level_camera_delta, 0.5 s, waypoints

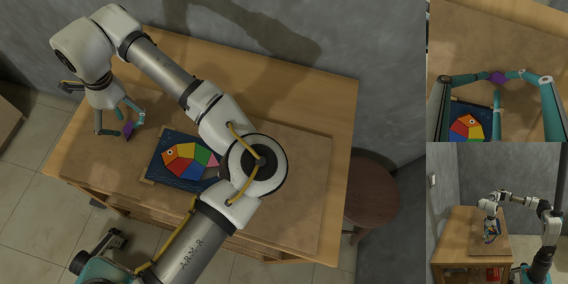R -219 683 346, -1 100 0, 52 0 86, 40, tips 0 -26 200, 22 13 199, -23 13 199. Base. Camera 734, 2 92 40, 100 -3 0

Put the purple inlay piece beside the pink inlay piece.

R500522501500500499501t500500500i500500500m500500500 B500500500
